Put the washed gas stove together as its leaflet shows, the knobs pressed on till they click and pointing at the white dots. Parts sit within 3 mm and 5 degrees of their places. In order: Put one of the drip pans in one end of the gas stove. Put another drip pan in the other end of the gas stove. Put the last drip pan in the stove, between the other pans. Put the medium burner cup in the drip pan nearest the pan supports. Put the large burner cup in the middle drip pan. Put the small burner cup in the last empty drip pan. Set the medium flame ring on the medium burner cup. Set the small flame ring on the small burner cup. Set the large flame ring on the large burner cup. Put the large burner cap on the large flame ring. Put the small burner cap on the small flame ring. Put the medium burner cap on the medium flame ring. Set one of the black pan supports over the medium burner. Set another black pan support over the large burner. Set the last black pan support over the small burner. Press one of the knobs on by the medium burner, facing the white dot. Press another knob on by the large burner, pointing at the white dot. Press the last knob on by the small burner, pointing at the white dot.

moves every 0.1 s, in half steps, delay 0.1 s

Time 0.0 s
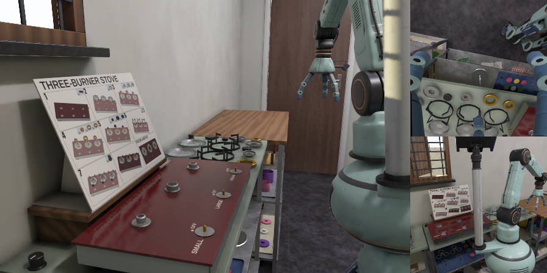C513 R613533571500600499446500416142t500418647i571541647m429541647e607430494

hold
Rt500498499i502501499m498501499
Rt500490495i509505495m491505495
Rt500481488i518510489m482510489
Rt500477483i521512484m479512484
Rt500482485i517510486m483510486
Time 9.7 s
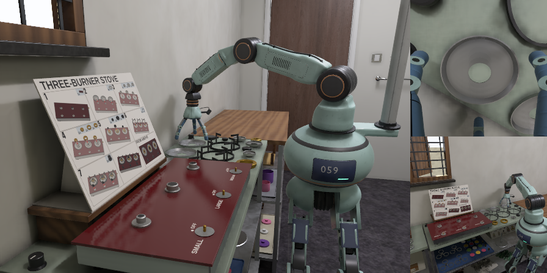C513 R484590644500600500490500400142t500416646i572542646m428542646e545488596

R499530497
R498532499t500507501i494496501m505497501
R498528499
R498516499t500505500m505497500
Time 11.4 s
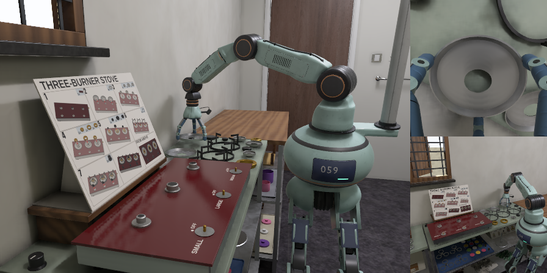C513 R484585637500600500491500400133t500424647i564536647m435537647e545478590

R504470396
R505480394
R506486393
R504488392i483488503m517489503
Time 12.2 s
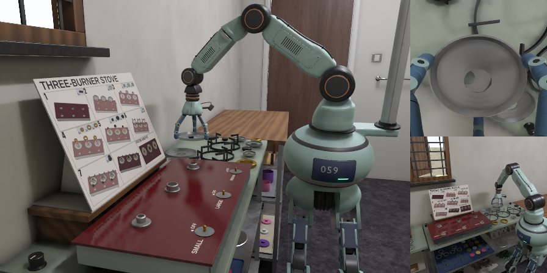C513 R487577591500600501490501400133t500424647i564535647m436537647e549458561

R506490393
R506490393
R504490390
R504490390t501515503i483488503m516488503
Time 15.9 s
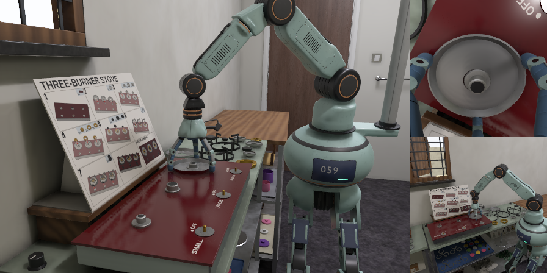C513 R491580500500600500490500400133t500423647i564534648m435535647e554459516

Rt500499500i501501500m499501500
Rt500497500i503501500m498502500
Rt500495500i505502500m496502500
Rt500494499i507505499m494504499
Rt500497499m496504499
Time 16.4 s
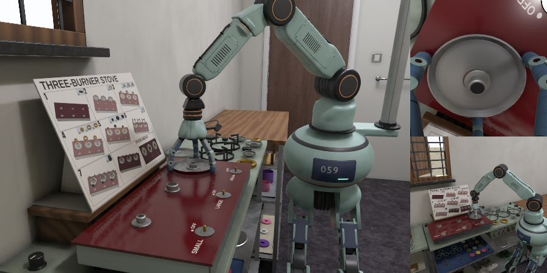C513 R491580500500600500491500400141t500419647i567536647m431537647e553459516

hold
Ri500502500
Ri500501500
hold
Ri500500499
hold
R500498500
R499484502
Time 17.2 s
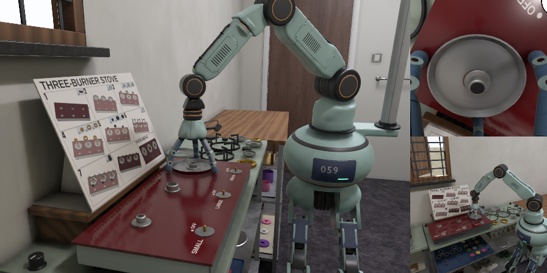C513 R491580500500600500490500400142t500416646i572541646m428541646e554459516

R500470506
R504464527
R507466554
R506478582
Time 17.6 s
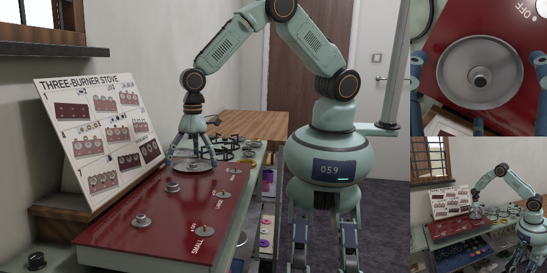C513 R492574504500600500491500400142t500416646i572541646m428541646e557454520

R504490598
R500500603
R498504604
R494508607502500501500
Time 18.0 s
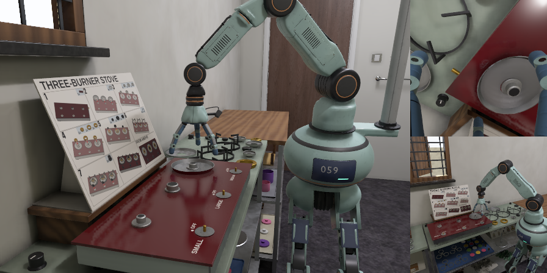C513 R492572525500600499491499400142t500416646i572541645m428541646e556451531

R491508606
R487508604
R483510603
R481510604
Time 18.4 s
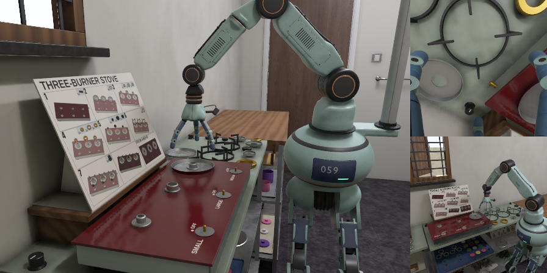C513 R490574548500600499491499400142t500416646i572541645m428541646e552453542

R479508603
R475508602
R472510603
R469512600
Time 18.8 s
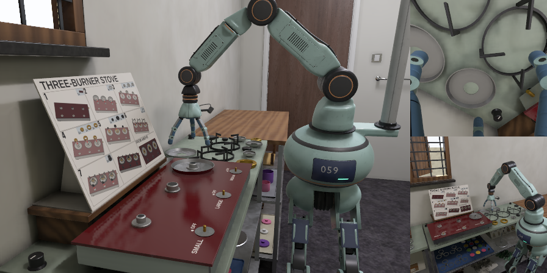C513 R484576570500600499491499400142t500416646i572541645m428541646e548458554

R468514599
R467522595
R467532590
R473544569
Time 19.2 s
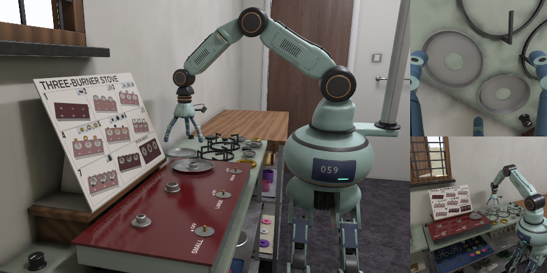C513 R478579589500600499491499400142t500416646i572541645m428541646e543465563

R482550547
R491542522
R498530506
R501516498
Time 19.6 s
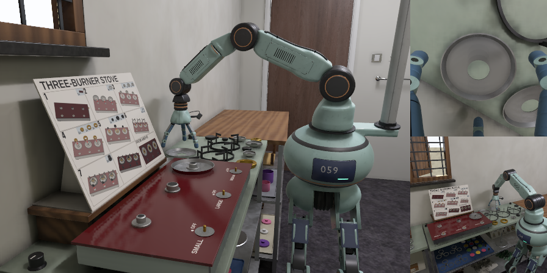C513 R474589600500600499491500400142t500416646i572541645m428541646e538477571

hold
hold
R500508500
R500520500
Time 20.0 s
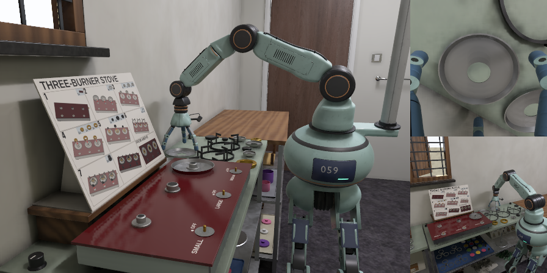C513 R474591600500600500491500400142t500416646i572541645m428541646e538477571

R500526500
R500528500t500507501i497499501m506497500
R500522500
R500516500i494497501m505498500
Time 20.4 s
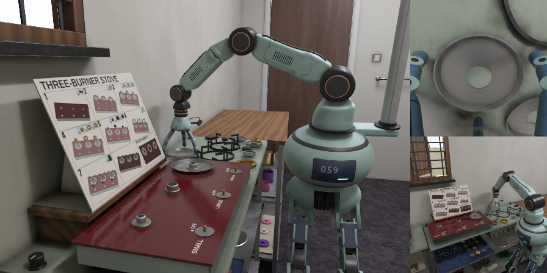C513 R474596600500600500491500400142t500420646i571541646m431539647e536481572

Rt500504500i495497501m505498500
R500504500i495497500m505497500
Rt500503500i496498500m501500500
Rt500502501i495497502m505497502
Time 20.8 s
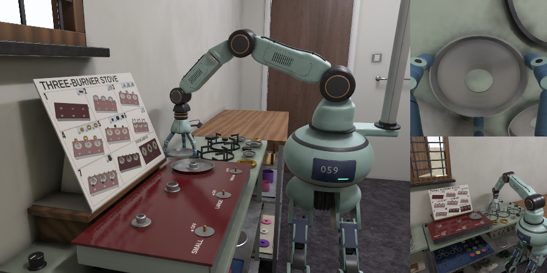C513 R474598600500600500491500400136t500424646i566538646m434538646e536482572

Rt500508503i488493504m513493504
Rt500513503i481489504m521488504
R500498500t500514503i480489504
R500484500m520488503
R500468496
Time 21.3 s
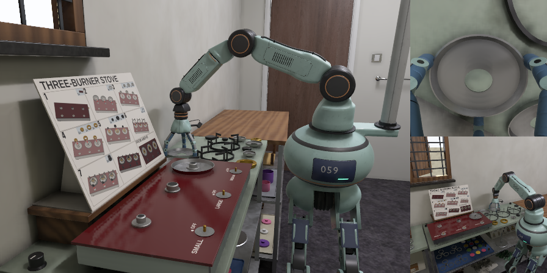C513 R474597600500600500491500400133t500425647i565537647m436537647e536481572

R498448478
R498436456i482490504
R499440431
R501452410
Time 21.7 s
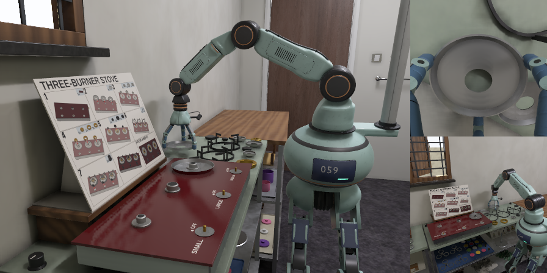C513 R473586593500600500490500400133t500425647i565537647m436536647e539474568

R505464401
R509470400
R515474401
R522478401
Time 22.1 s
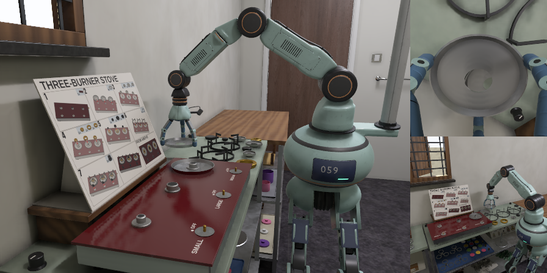C513 R475578572500600500490500400133t500425647i565537647m436536647e542465555

R526478401
R530478402
R534478404
R537478407
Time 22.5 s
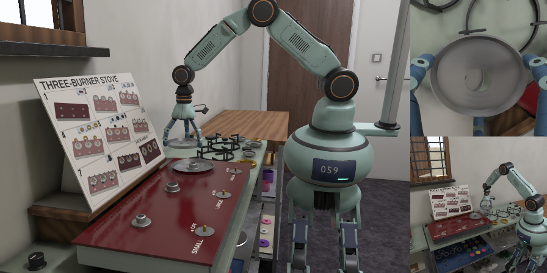C513 R482573548500600501490501400133t500425647i565537647m436536647e550455540

R539478406
R542478409
R540480421
R534484436
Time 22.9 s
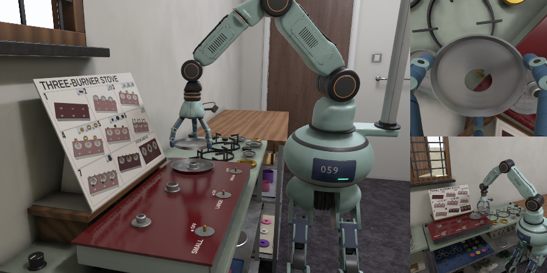C513 R491568529499600501491501400133t500425647i565537647m436536647e558449531

R524488456
R515492472
R505496487
hold
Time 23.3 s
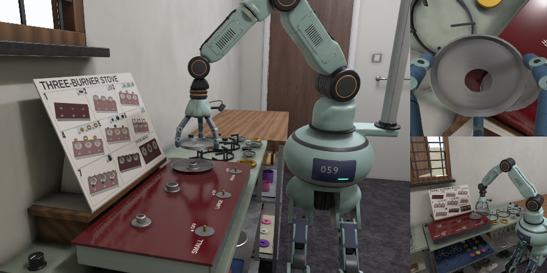C513 R495567522500600500491500400133t500425647i565537647m436536647e561447528

R500500500i482489503m519488503
hold
B501500500
B508500499
B521500496
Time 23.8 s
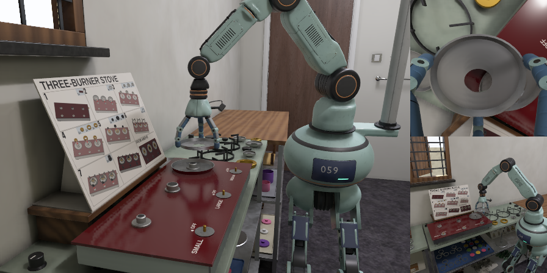C513 R495567522500600500491500400133t500424647i565537647m436536647e561447527

B535500493
B547499490
B556499489
B559499488
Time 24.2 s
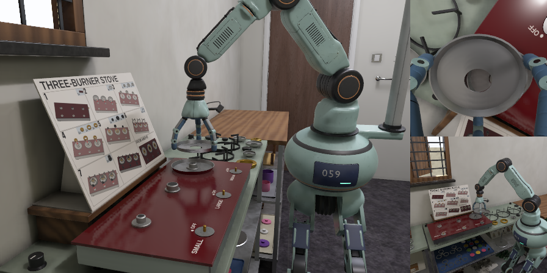C513 R492567508500600500488500401133t500424647i565537647m436536647e557447510

B557500488
B552500489
B542500492
B529499494
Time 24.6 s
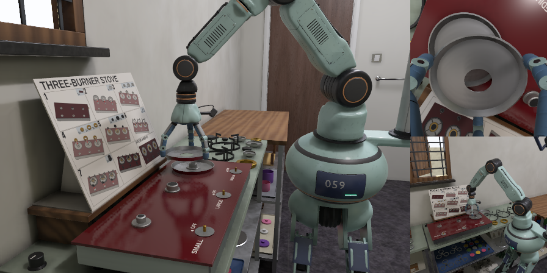C513 R486567488500600500485500401133t500424647i565537647m436536647e551447489

B514499497
hold
hold
Ri483489503
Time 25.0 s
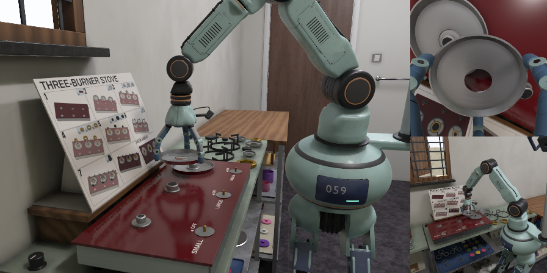C513 R484567484500600500484500401133t500424647i565537647m436536647e550447486

hold
hold
hold
hold
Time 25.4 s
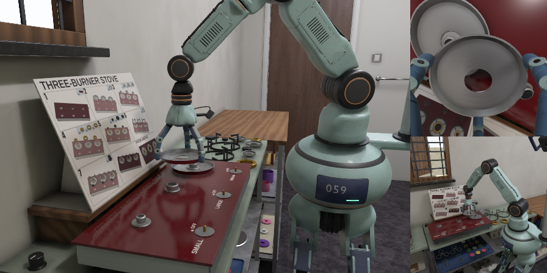C513 R484567485500600500484500401133t500424647i565536647m436536647e550447486

R501484498
R497470490
R491472462
R488482433
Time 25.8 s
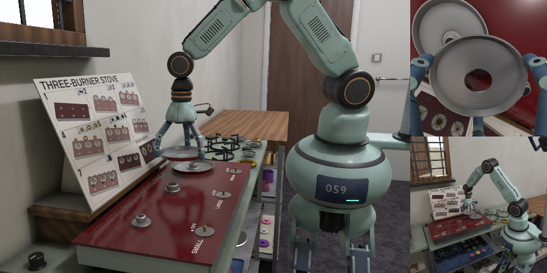C513 R484563484500600500484500401133t500424647i565536647m436536647e552446486

R481494411
R478504397
R476510392
R477512394
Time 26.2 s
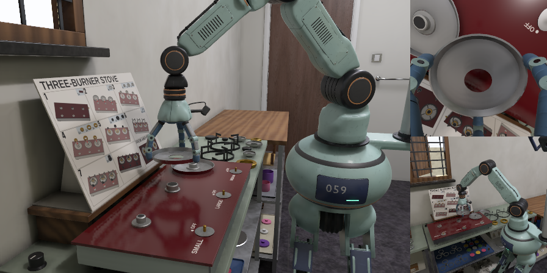C513 R479562462500600501484501401133t500424647i565536647m436536647e549451476

R477514394
R476514392
R478512392
R478512392
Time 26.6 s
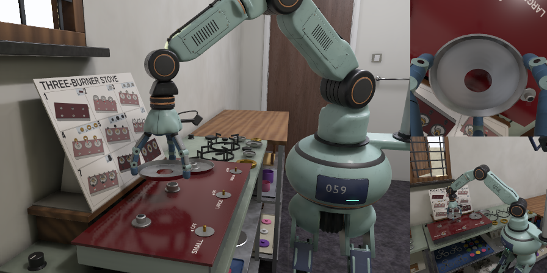C513 R475565439500600501484501401133t500424647i565536647m436536647e545461465

R478514392
R478518397i483488503m518488503
R481520407
R484520425
